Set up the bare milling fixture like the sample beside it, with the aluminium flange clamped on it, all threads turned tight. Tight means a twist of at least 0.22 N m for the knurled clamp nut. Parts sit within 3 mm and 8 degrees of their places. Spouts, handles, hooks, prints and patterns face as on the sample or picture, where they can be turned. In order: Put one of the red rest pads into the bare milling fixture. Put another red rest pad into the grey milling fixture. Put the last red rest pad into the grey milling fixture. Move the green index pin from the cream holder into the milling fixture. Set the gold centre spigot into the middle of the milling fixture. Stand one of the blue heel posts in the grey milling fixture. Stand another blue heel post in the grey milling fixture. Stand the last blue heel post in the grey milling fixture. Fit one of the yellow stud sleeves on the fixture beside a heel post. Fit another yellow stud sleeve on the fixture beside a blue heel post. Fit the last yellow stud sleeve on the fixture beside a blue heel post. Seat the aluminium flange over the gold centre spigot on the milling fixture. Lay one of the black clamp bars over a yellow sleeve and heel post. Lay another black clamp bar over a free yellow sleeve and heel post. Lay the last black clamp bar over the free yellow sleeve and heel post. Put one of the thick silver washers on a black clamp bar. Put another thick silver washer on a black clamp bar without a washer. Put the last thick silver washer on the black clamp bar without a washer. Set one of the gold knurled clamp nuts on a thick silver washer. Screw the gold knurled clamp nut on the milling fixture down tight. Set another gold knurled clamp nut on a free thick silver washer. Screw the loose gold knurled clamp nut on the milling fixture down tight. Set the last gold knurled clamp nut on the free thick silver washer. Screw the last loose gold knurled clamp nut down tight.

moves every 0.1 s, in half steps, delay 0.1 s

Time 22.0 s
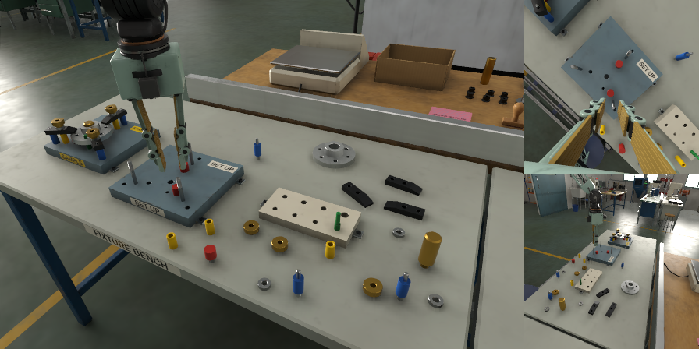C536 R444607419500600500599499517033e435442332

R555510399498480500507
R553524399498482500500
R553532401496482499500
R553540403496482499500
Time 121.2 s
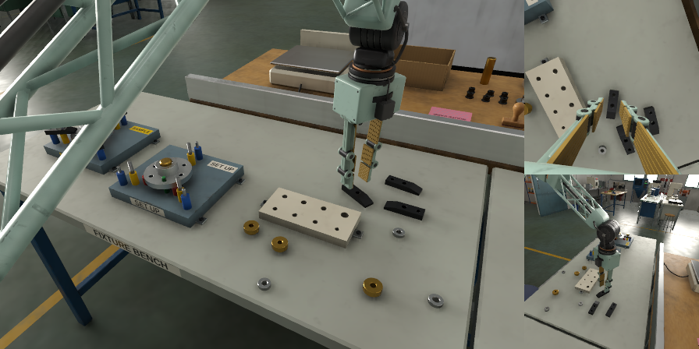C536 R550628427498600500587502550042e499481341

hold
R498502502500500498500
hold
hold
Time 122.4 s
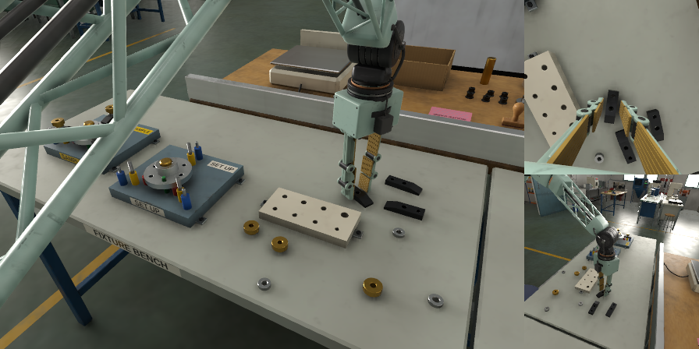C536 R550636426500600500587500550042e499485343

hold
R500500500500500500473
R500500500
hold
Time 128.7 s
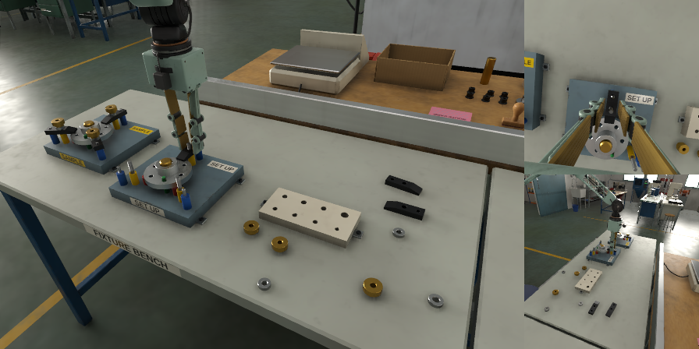C536 R446618459500600500587500451035e436474358

R521444493500492500500
R551454483500482502500
R579470471500474502500
R603484463500466502500
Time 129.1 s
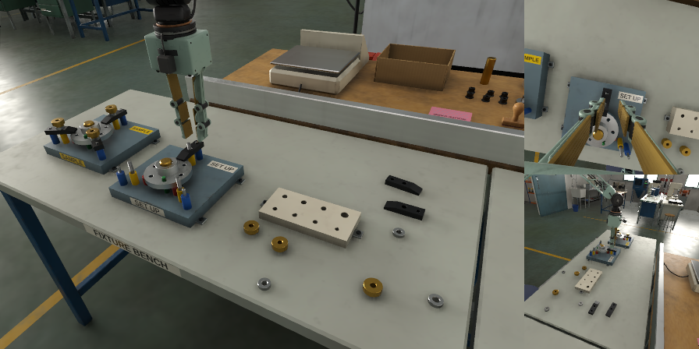C536 R452608456500600501591500459035e439468354

R609490459498464500500
R611498460498464500500
R611502460498464498500
R611506460500462498500
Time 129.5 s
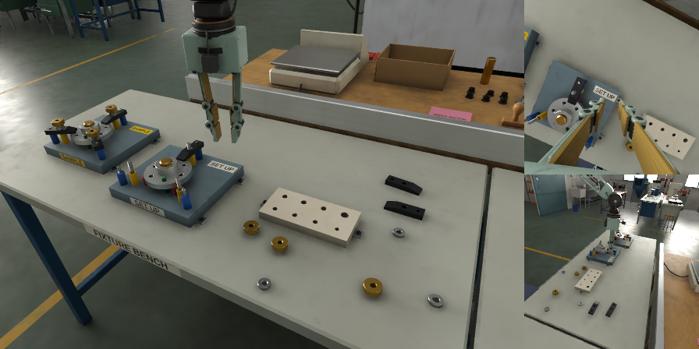C536 R474607448499600500599501483035e451464348

R611508460500462498507
R611510460498464498500
R611512460498464498500
R609514459498464498500
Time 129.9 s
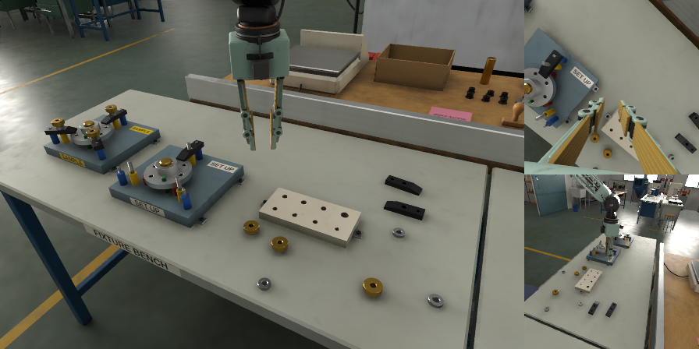C536 R497608439499600501599501510041e464462344

R611516460498464498500
R611516460500464498500
R611518460500464498500
R609518459500464498500
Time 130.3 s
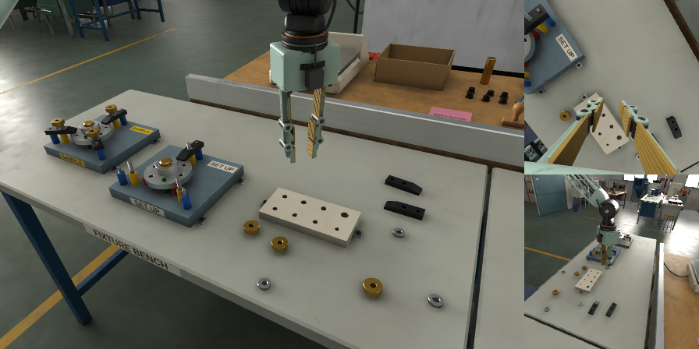C536 R520612431499600500593501536042e477464340

R609520461500464498500
R609522461501462496500
R609524459501464496500
R607526461501464496500
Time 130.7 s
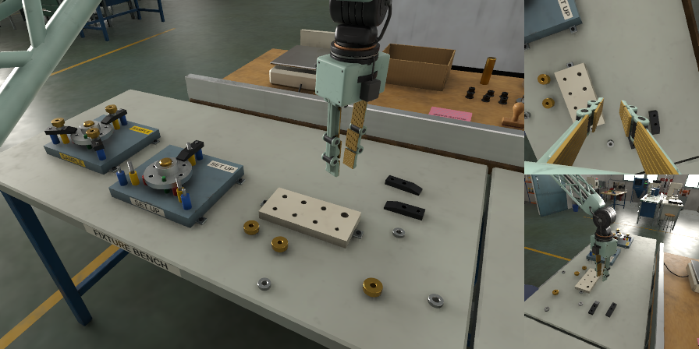C536 R542616423499600500580501559042e491468337

R609528461500464498500
R607532461500464498500
R603536463500466498500
R586538468501472496500
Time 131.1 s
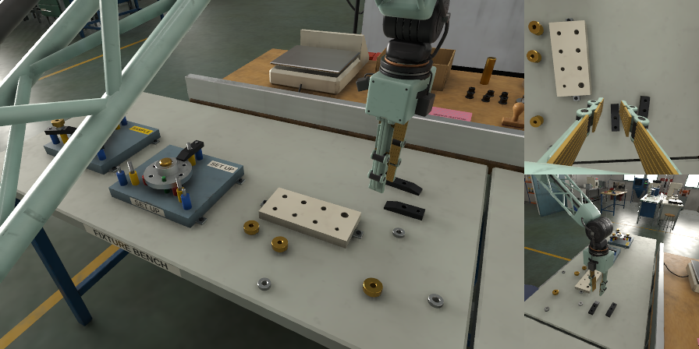C536 R564622414498600500563501578042e504475333

R568538476501478496500
R539534485501486496500
R517528494
R500516500501498496500
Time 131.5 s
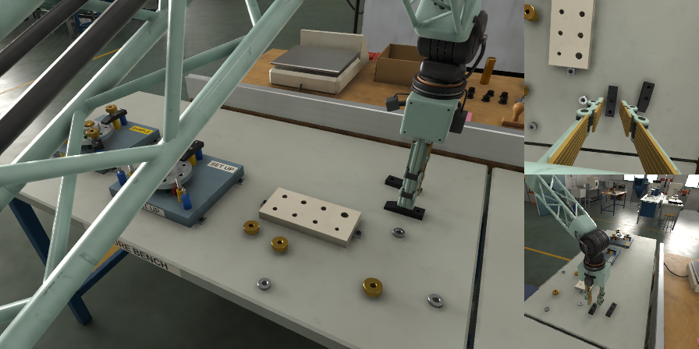C536 R576629410499600500551500586042e514482331

hold
R500502500
R500500500
hold
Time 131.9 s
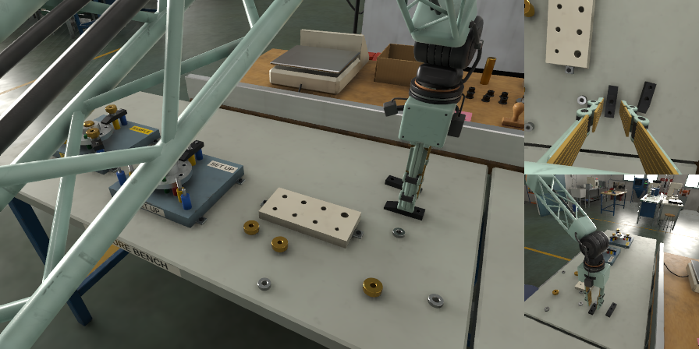C536 R576631410500600500550500586042e514483332

hold
R500506500
R500514498498502500500
R498522498
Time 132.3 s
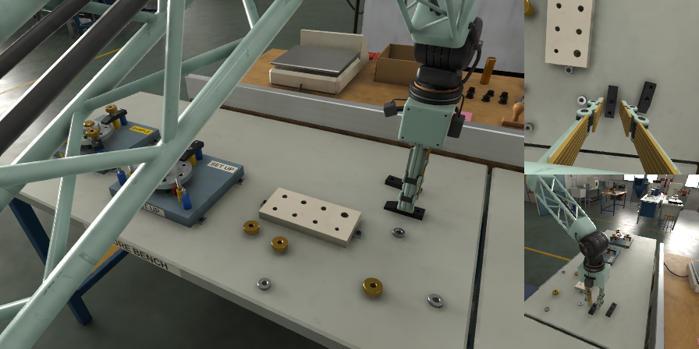C536 R576631410500600500551500586042e514483332

R498526500
R500522500
R502516500
hold
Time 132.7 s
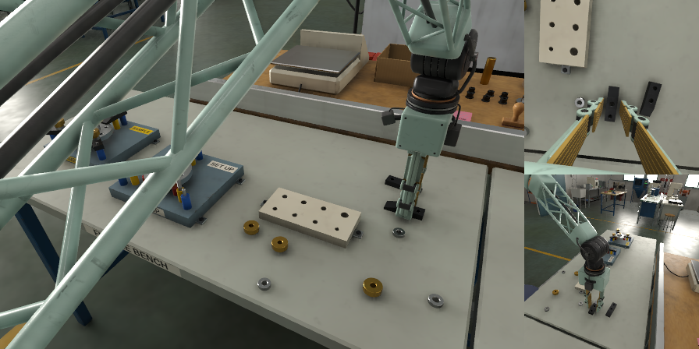C536 R576636410500600499551500586042e514486333

hold
hold
R500500500500500500473
hold
hold
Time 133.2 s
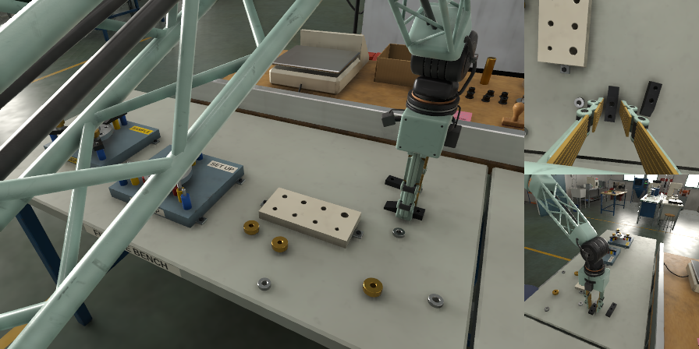C536 R576637410500600500551500586041e515486333

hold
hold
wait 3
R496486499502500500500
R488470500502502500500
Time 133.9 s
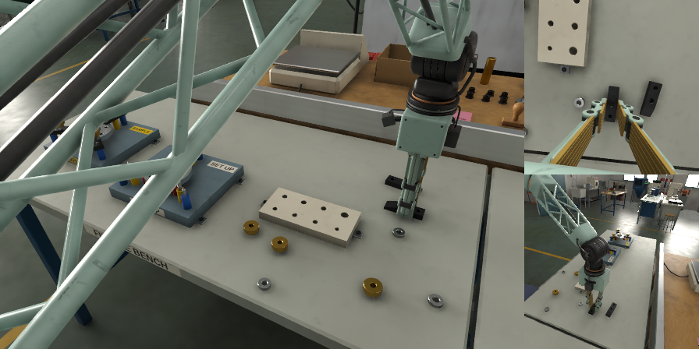C536 R576637410500600499551500586025e515486333

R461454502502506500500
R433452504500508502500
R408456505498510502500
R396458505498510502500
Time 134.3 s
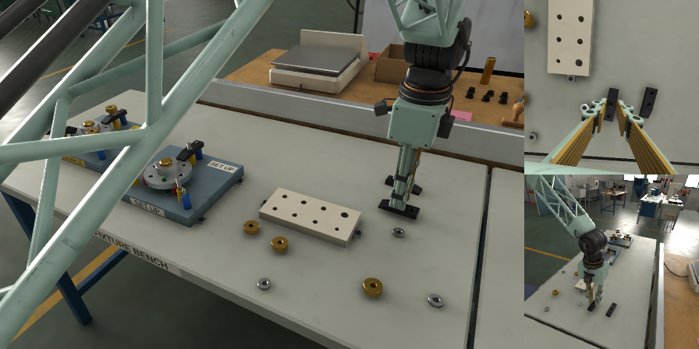C536 R569629410500600502554499584026e510478331

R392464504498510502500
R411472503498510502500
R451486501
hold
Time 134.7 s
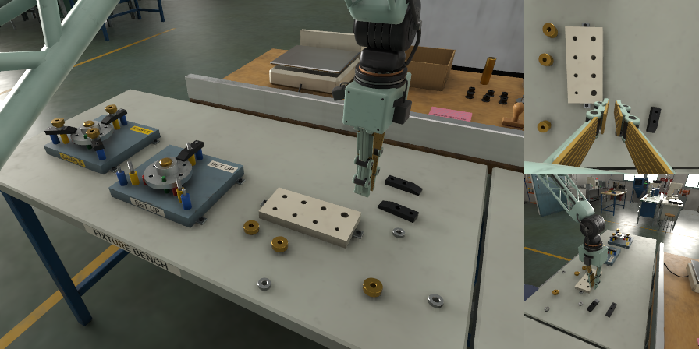C536 R549621411502600502560498580015e496465331

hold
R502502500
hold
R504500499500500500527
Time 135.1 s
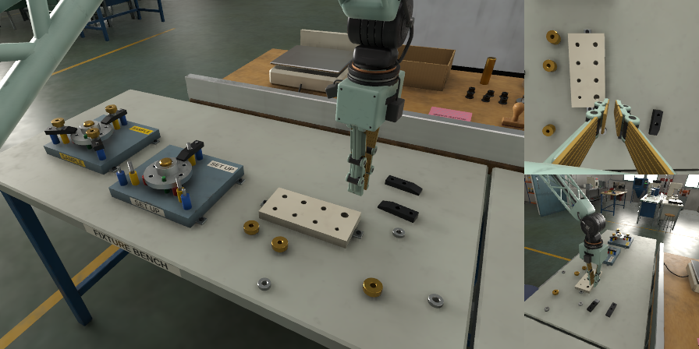C536 R547621411500600501561499579015e496465331

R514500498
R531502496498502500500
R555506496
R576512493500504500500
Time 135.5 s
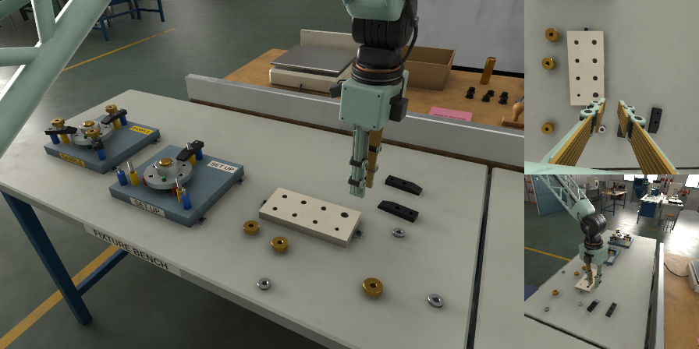C536 R550621411501600500561500579039e497467331

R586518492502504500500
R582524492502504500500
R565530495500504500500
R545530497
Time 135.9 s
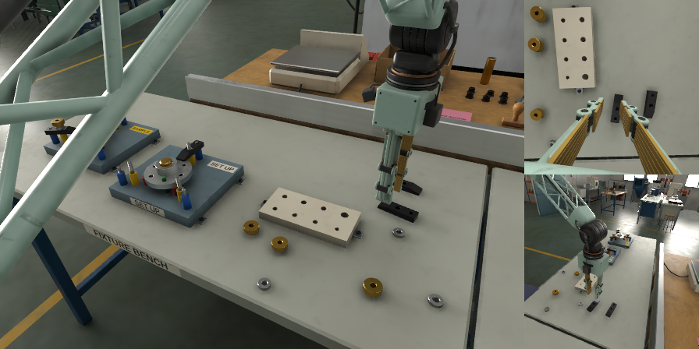C536 R566625409499600500563501577042e507475331

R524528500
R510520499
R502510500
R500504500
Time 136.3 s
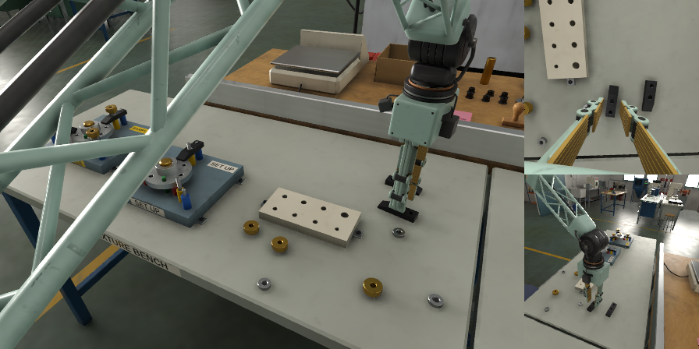C536 R572630409499600499564501577042e512481332

hold
hold
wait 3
R500500498
hold
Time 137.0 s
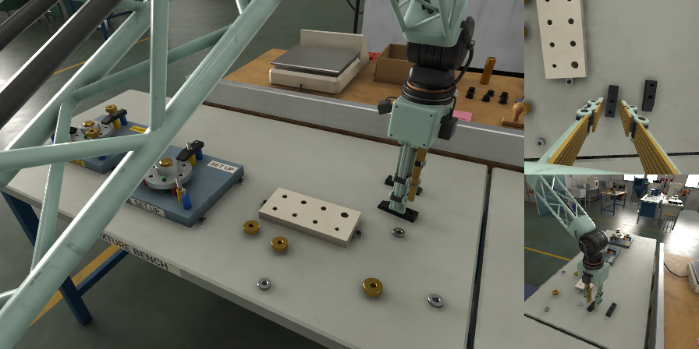C536 R572631409500600500564500577042e512481332

hold
hold
R500508500500502500500
R500514502
R500524502500502500500
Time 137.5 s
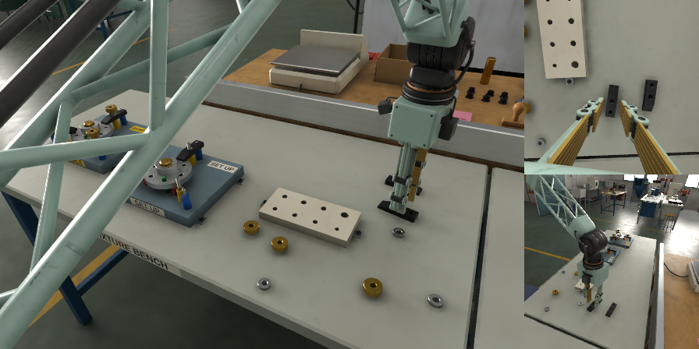C536 R572631409500600500564500576042e512481332

R498526500
R498524500
R500516500
hold
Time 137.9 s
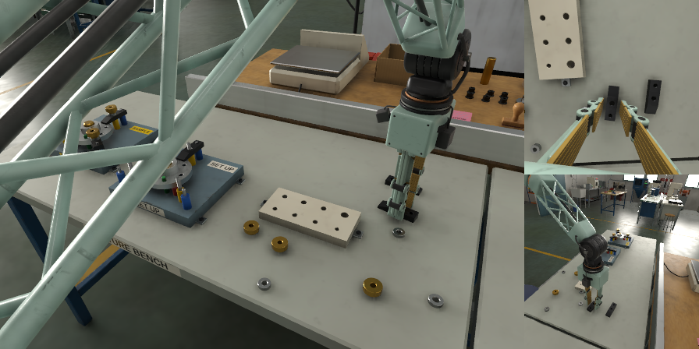C536 R572636409500600500565500576042e513483333

hold
R500500500500500498473
hold
hold
